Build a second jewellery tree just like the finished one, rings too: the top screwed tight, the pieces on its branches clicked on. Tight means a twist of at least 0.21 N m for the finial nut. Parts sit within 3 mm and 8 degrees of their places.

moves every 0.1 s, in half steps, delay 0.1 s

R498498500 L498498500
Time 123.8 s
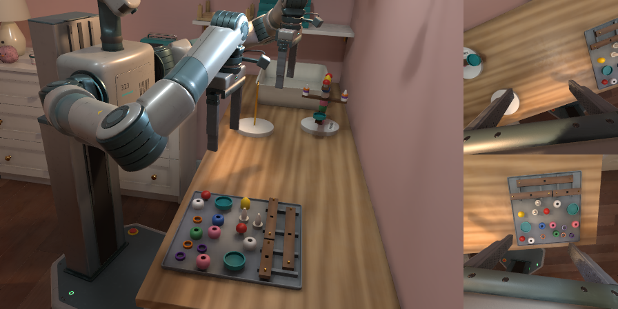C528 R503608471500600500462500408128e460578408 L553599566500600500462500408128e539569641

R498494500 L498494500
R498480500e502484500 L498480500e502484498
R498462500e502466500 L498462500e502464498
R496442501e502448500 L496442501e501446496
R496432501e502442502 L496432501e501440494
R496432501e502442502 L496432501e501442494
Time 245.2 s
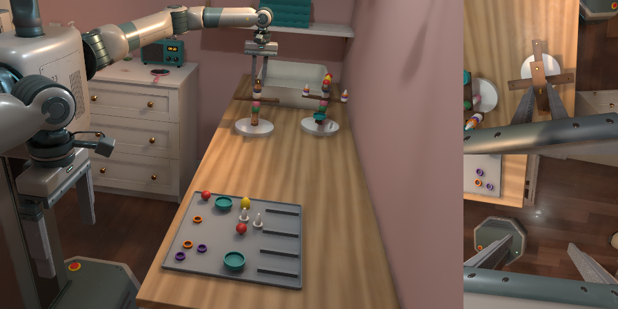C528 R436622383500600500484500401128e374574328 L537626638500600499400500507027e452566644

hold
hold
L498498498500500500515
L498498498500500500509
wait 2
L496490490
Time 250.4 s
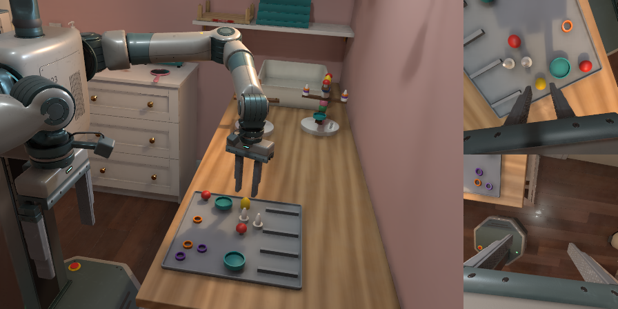C528 R436622382500600500484500401128e374574328 L522663491500600499412500548041e501573571

L500556500
L498544500
L498524502
L496512503
L498502502
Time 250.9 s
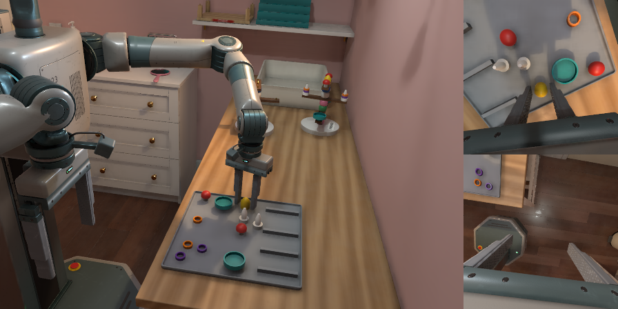C528 R436622382500600500484500401128e374574328 L522673491500600500412500548041e502579570

L498498500500500500472
hold
hold
L498498502
L499496504
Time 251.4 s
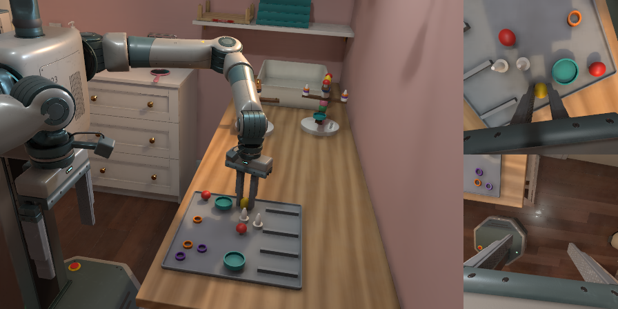C528 R436622382500600500484500401128e374574328 L522673491500600500412500548028e502579569

L500482514
L503464528
L506444558500498500500e489462555
L507432588e481454580
L508428610500496500500e474452596
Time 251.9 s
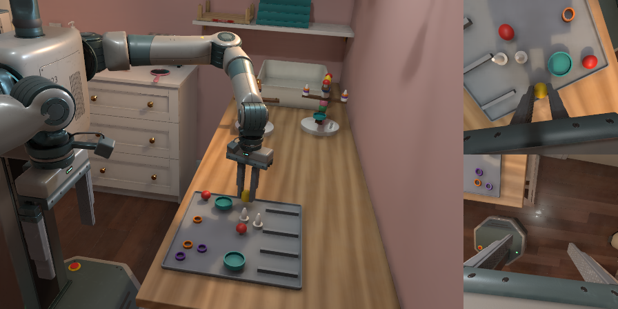C528 R436622382500600500484500401128e374574328 L523666498500600500412500548028e500573577

L510428620
L511432624
L513434626502496502500
L511438628
L511440628502496500500
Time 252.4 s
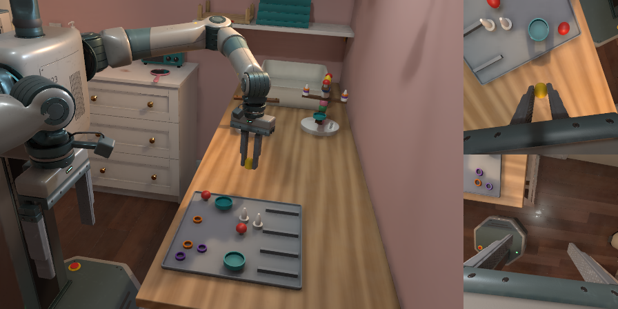C528 R436622382500600500484500401128e374574328 L525652524500600500411500546028e491566600

L512442630500496500500e443476595
L512442630e440476589
L512442630
L510444630502496500500
L512444630
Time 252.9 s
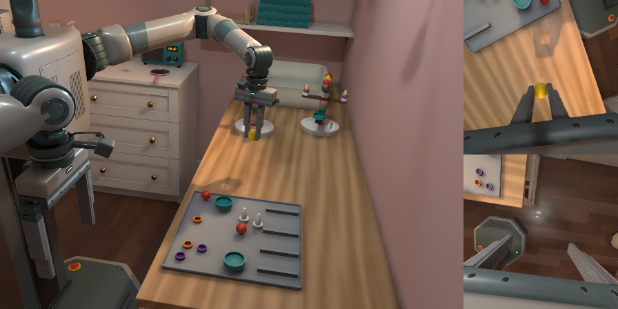C528 R436622382500600500484500401128e374574328 L528640551500600499410500544028e478561620

L512446632502496500500
L512446632
L512448632500496500500
L512448630e449490545
L512448630502496500500e450490541
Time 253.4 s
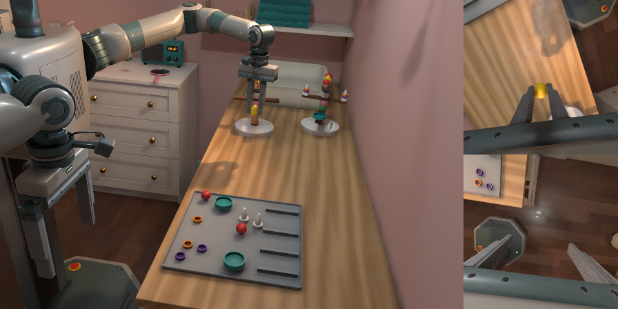C528 R436622383500600500484500401128e374574328 L531629579500600499409501541028e465561633

L512448630502496500500
L512450632
L512452632502496500500
L512452634502496500500
L512452632
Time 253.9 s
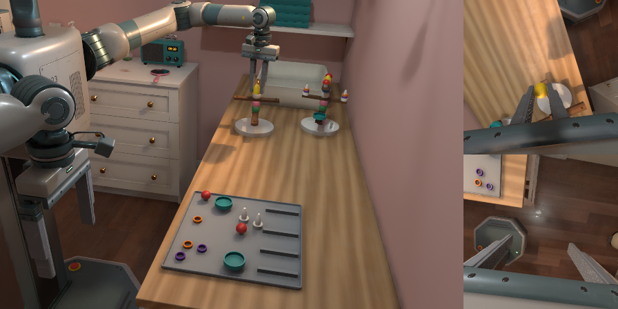C528 R436622383500600500484500401128e374574328 L534619603500600499408500539028e457560639

L512454632502496500500
L511456628
L511460624502496500500e498486498
L509472600
L506484574
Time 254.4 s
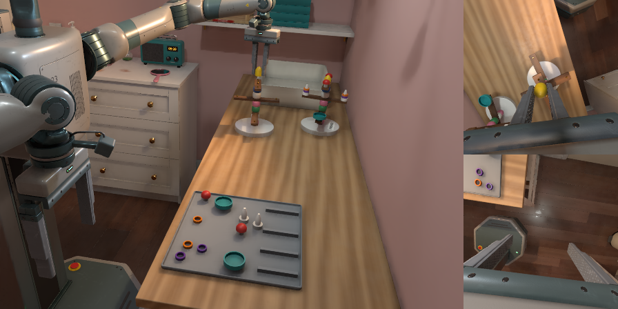C528 R436622383500600500484500401128e374574328 L537610633500600499407500537028e454559642

L503492540
hold
hold
hold
hold
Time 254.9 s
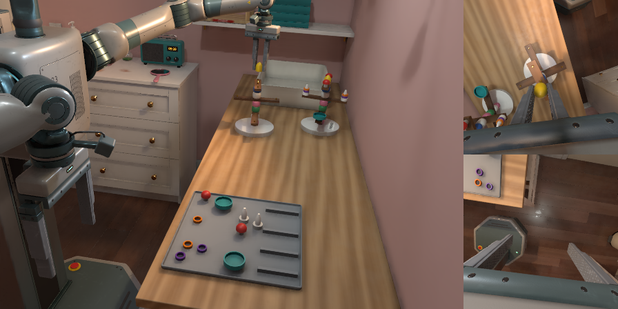C528 R436622383500600500484500401128e374574328 L537609638500600500407500537028e454559642

hold
L498498498
L497498496
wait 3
L498514500
L498532500
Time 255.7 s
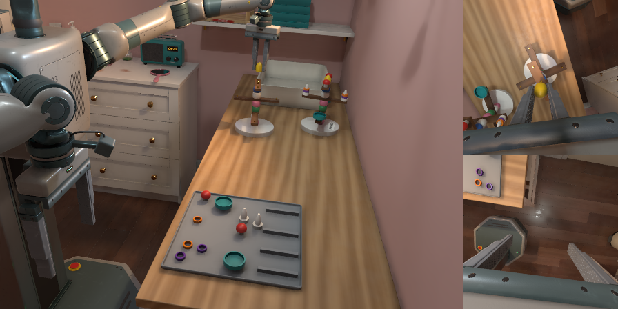C528 R436622383500600500484500401128e374574328 L537610637500600500407500537028e454559642

L496548503
L496552503
L498544500
L498530498
L498514498
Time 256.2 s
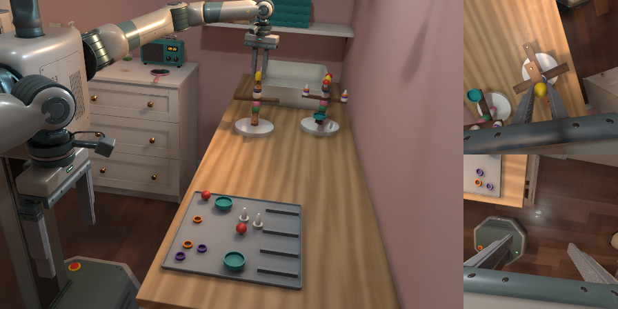C528 R436622383500600500484500401128e374574328 L537620638500600500407500537028e453563643

hold
L498500500
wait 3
L498500500
L498502500
L498506500
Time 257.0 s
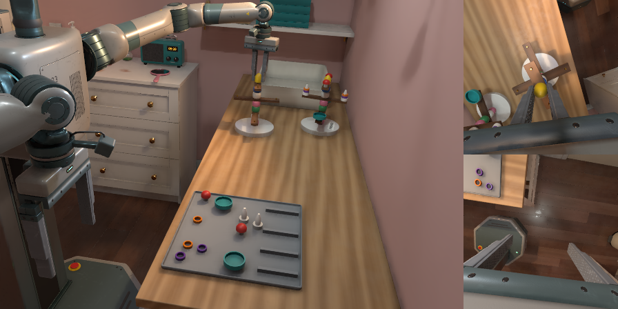C528 R436622383500600500484500401128e374574328 L537621638500600500407500537028e453563643

L498508500
L498508498
L498504500
L498498500
hold
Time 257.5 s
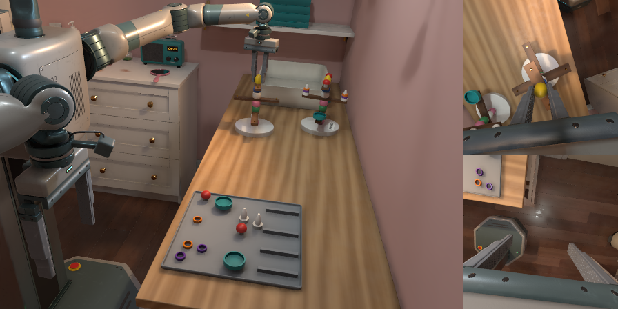C528 R436622383500600500484500401128e374574328 L537622638500600500407500537028e453564643

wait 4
L498498502502510500500
L498498502502528500500
L498498502500562500500
L498498502500596500500
L498498500500620500500
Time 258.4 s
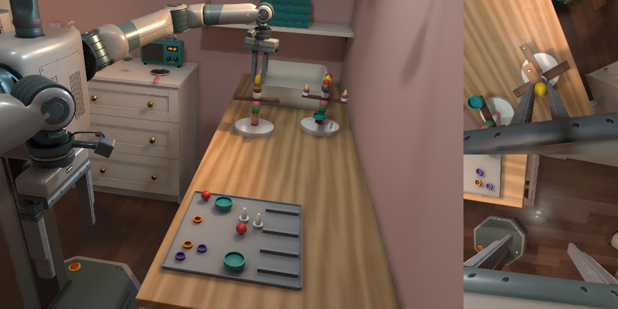C528 R436622383500600500484500401128e374574328 L537622638500600500417500555028e453564643

L498498500500630500500
L496498503500632500500e502496498
L496498503500632500500
L496498503500630500500
L496498503500630500500
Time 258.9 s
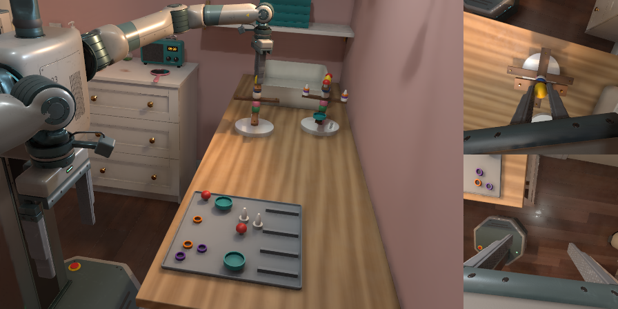C528 R436622383500600500484500401128e374574328 L537622638500600500495500600028e453564643

L496498503500630500500
L496498503500632500500
L496498503500632500500
L496498503500632500500e506496497
L496498503500632500500
